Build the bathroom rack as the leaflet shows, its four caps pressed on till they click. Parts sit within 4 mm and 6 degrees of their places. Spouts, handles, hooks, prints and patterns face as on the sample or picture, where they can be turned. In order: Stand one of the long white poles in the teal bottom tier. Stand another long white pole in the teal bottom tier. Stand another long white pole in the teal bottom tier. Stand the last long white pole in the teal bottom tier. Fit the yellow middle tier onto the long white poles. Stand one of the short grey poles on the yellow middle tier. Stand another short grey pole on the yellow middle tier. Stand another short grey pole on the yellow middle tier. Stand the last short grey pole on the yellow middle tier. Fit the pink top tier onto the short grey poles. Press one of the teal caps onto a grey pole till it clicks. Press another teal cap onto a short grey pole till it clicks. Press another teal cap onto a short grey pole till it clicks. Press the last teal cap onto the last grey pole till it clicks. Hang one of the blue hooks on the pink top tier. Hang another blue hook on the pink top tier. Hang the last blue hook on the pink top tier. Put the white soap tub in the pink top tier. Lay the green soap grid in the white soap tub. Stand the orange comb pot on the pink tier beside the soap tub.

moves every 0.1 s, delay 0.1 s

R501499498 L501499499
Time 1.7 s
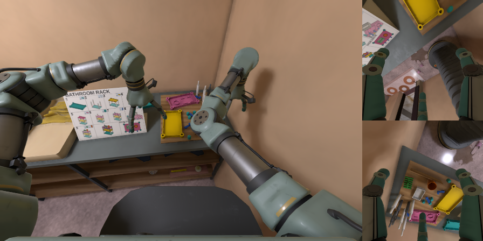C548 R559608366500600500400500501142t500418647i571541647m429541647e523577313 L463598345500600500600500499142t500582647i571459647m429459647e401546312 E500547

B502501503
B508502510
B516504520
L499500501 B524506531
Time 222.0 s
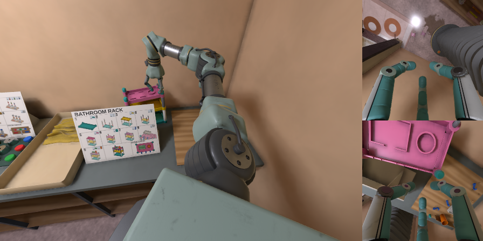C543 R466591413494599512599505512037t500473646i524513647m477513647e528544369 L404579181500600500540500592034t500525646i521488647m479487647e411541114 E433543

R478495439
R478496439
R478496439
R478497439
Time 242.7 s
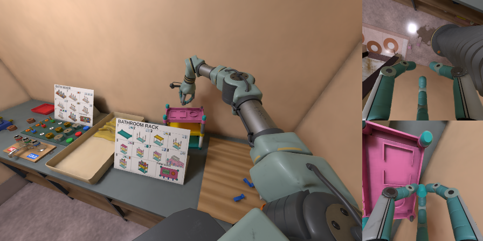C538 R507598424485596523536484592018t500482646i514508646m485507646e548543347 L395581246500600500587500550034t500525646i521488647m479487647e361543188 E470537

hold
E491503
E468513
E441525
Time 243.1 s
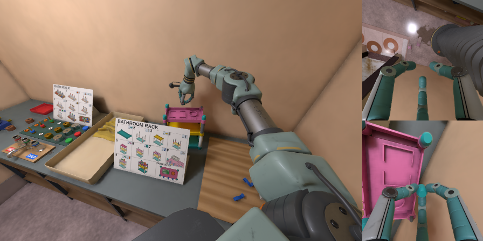C538 R504598424484596523535484592018t500482646i514508646m485507646e547543348 L395581245500600500586500551034t500525646i521488647m479487647e362543186 E469538

E425533
E431530
hold
hold
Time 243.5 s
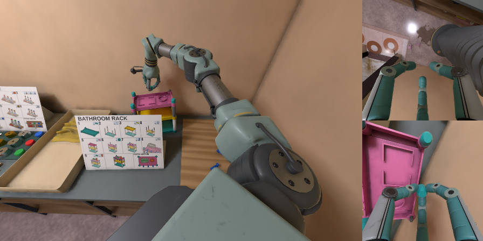C545 R451595419479596518508484598018t500482646i514508646m485507646e512540357 L394579217500600500569500572034t500525646i521488647m479487647e378540152 E453545

hold
hold
hold
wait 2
R503493497500501500500
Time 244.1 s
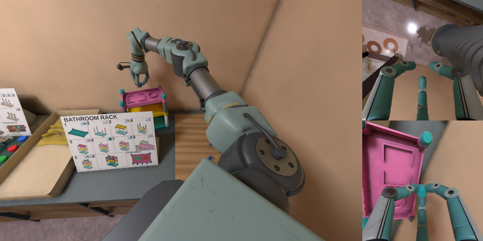C546 R441595417478596517504484599018t500482646i514508646m485507646e506540358 L395578212500600500566500575034t500525646i521488647m479487647e382540146 E451546

R507487495499502500500
R518482488499504499500
R529484480498505498500
R541487477497506498500
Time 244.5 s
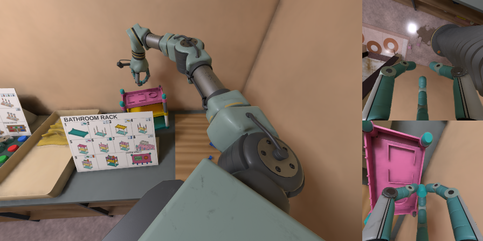C546 R445591415479596516507485599018t500482646i514508646m485508646e509538359 L395578212500600500566500575034t500525646i521488647m479487647e382540146 E451546

R546491481497507498500
R546493497497507498500
R540495514497507498500
R532497530496507498500
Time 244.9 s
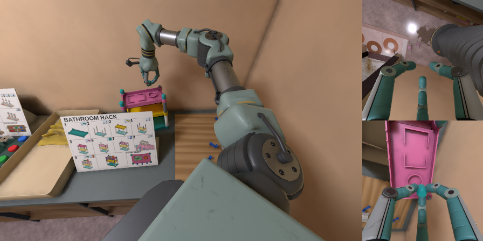C546 R459588410483597515514487598018t500482646i514508646m485507646e527534361 L395578212500600500566500575034t500525646i521488647m479487647e381540147 E451546

R524500538497507498500
R516506533497506498500
R511513523498505498500
R507516511
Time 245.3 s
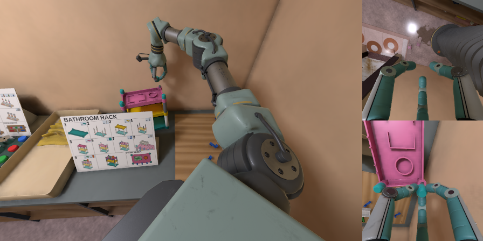C546 R468589422486598512522491597018t500482646i514508646m485508646e523535361 L394578212500600500566500575034t500525646i521488647m479487647e382540146 E451546

R505515504
R503510499501500500500
R502506498
R500502498
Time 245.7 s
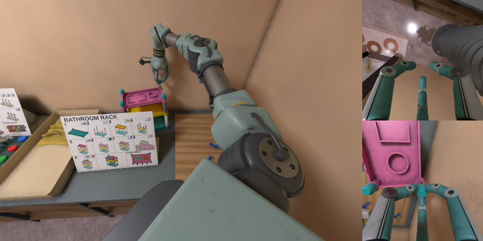C546 R469594425487598512524492597018t500482646i514508646m485508646e520538361 L395578212500600500566500575034t500525646i521488647m479487647e382540146 E451546

hold
R500500498
hold
hold
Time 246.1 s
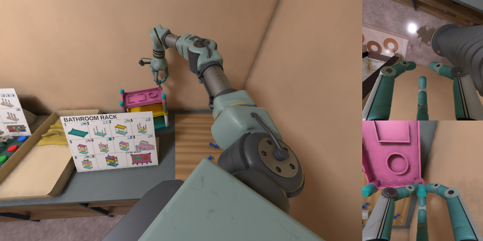C546 R469595425487598512524491597018t500482646i514508646m485508646e520539361 L395578212500600500566500575034t500525646i521488647m479487647e382540146 E451546

hold
R501501498501500501500t499518490i484489490m519488488
R501505498502500501500t499529481i470481476m532481474
R501508498t499537471i460476461m541476458
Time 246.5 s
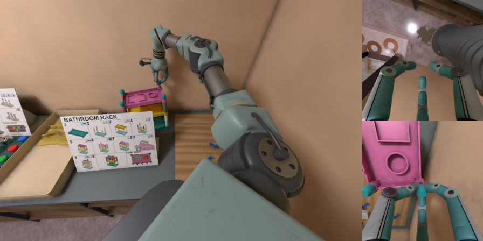C546 R469596425487598513524491597018t500482646i514508646m485508646e521539361 L395578212500600500566500575034t500525646i521488647m479487647e382540146 E451546

R501509499i460476459m541476457
R501509499
R501510499t499535473i461475460
R502510500t499534474m541475457
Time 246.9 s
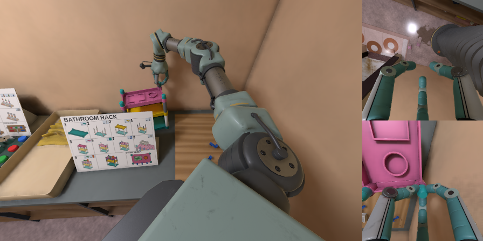C546 R469599425486598514524490597016t500484644i513509646m486509646e522541362 L395578212500600500566500575034t500525646i521488647m479487647e382540146 E451546

R502511501
R503511501
R502514501
R503517502
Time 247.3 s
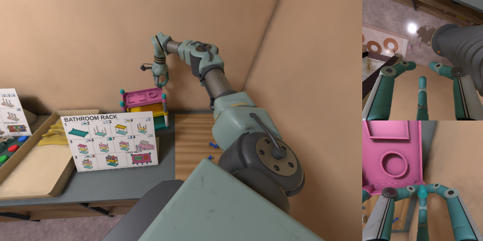C546 R469602426486598514524489597016t500485644i513508646m486509645e522543363 L394578213500600500566500575034t500525646i521488647m479487647e381540147 E451546

R502519503t500533476i459476456m540475458
R503519503
hold
Rt500532477m539475460
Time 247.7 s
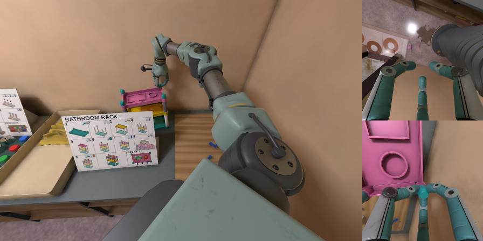C546 R468602427485598515524489596016t500485643i514508646m488510644e520544364 L394579213500600500566500575034t500525646i521488647m479487647e381540149 E451546

R503518503
hold
hold
hold
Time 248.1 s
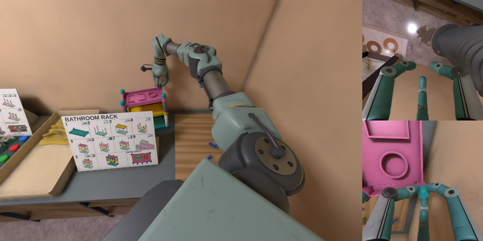C546 R468602427485598515524489596016t500486643i515508646m489511644e520544364 L394579213500600500566500575034t500525646i521488647m479487647e381540149 E451546

hold
hold
hold
hold
